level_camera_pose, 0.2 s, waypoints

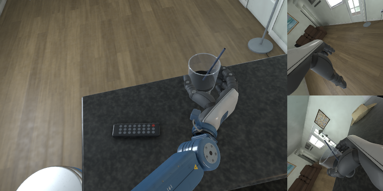R 135 548 493, -26 9 96, 97 0 26, 86, tips 22 14 177, 30 122 178, 5 121 178, -18 120 173, -39 118 155. L -523 447 1024, 0 100 0, -35 0 -94, 136, tips 21 16 175, 30 -149 177, 6 -149 178, -18 -150 173, -40 -147 146. Camera 678, -9 79 61, 99 11 0
R534637373474509596597500526086t500500500i500500500m500500500r500500500l500500500 L369612506500600500465500406136t500500500i500500500m500500500r500500500l500500500

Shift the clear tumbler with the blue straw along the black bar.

R534639373475509596597500525072t502515500i500493500m500495500r500499500
